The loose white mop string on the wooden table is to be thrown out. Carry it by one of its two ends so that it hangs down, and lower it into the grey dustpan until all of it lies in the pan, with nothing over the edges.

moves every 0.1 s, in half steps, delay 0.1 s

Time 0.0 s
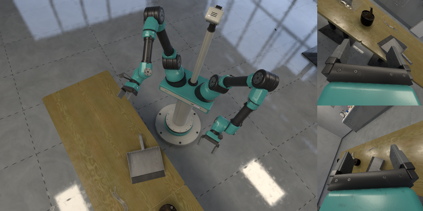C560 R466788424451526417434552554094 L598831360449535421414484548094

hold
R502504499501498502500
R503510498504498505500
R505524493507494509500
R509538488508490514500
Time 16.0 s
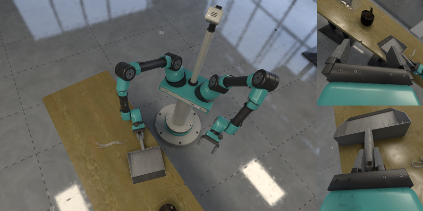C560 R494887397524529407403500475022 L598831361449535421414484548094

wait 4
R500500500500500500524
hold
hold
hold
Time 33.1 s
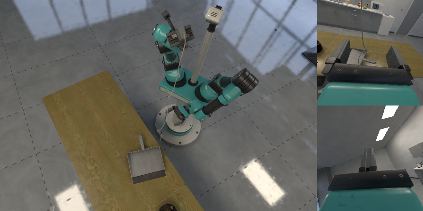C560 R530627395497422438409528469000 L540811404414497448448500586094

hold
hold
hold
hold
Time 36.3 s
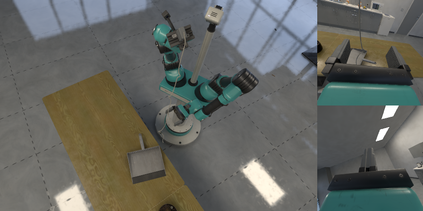C560 R530627395497422438409528469000 L540811404414497448448500586094

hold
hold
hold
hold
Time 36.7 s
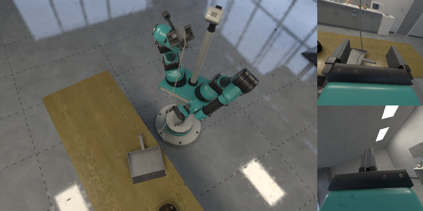C560 R530627395497422438409528469000 L540811404414497448448500586094

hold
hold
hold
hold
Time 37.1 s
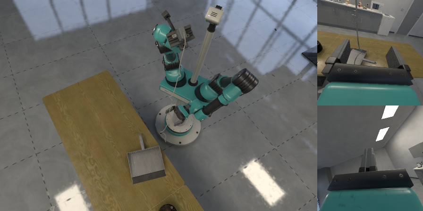C560 R530627395497422438409528469000 L540811404414497448448500586094

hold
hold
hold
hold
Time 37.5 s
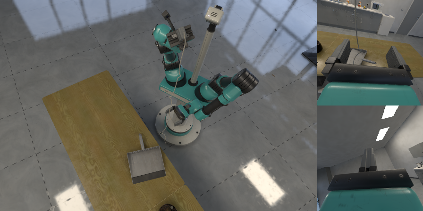C560 R530627395497422438409528469000 L540811404414497448448500586094

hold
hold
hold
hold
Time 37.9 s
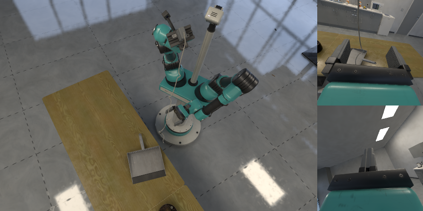C560 R530627395497422438409528469000 L540811404414497448448500586094

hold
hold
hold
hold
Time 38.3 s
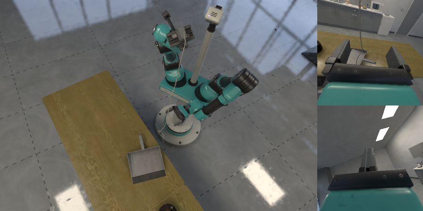C560 R530627395497422438409528469000 L540811404414497448448500586094

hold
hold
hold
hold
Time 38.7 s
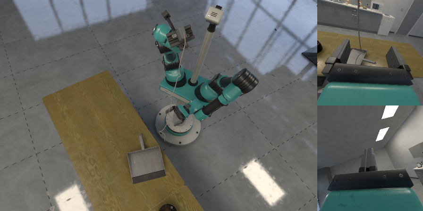C560 R530627395497422438409528469000 L540811404414497448448500586094

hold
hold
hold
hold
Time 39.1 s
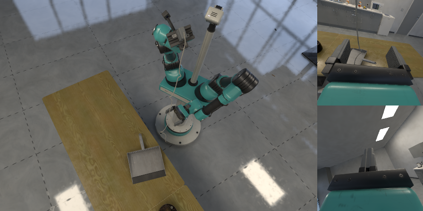C560 R530627395497422438409528469000 L540811404414497448448500586094

L496500495498500501500
L492498486
L485496471500500503500
R500500500 L480492458498500504500
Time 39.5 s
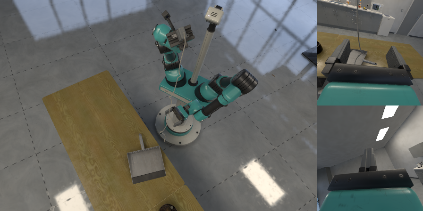C560 R530627395497422438409528469000 L538810402414496448448500586094

L470492445497500505500
L461490434496500508500
L454488425495500509500
L446486418495500509500
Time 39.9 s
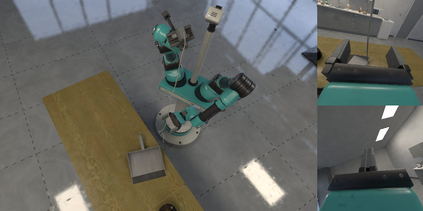C560 R530627395497422438409528469000 L531808389415490449448500586094

L442486419495500509500
L439486418495500509500
L437488420495498509500
L437488422495498509500
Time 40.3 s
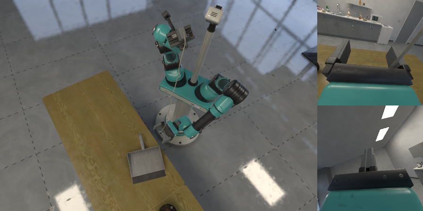C560 R530627395497422438409528470000 L519805371416482449448500586094

R495506494502500499500 L442494429496500508500
R492514486503502500500 L451502437497500505500
R483524472506504501500 L459518448
R477532464507504499500 L470530462502500499500
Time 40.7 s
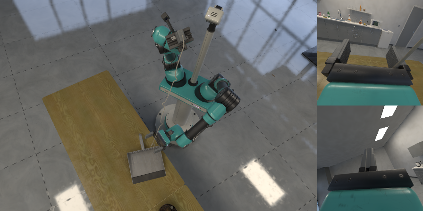C560 R529629393496423437409528471000 L507805356417476450448500586094

R469544451509504498500 L482544474503500495500
R465552446509504498500 L492552486505500491500
R462556441510504500500 L499558496507500489500
R464556444510506500500 L504560502507500489500
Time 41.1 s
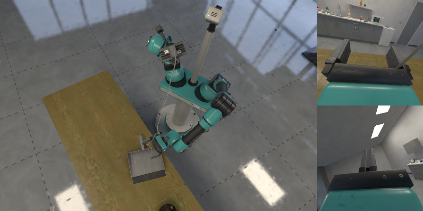C560 R522639381493427432408531476000 L503815351416482449448500586094

R463558443510506500500 L507562502506500488500
R465556446509504498500 L505560503506500488500
R470552452509504498500 L505556503507500489500
R475544461507504499500 L502546503505500491500
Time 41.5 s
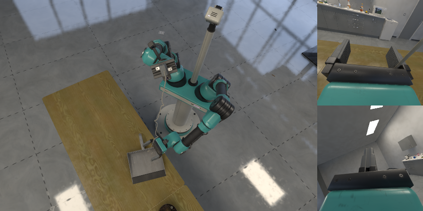C560 R514651369491432427407533481000 L505828352415492449448500586094

R483528475504502499500 L502532503503500495500
R489518483 L503520500502500496500
R495508494 L502508499
L500502500
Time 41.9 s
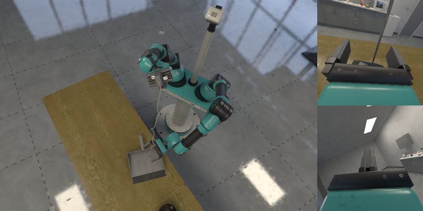C560 R511657364489434426407534483000 L505834352414496448448500586094

hold
hold
hold
hold
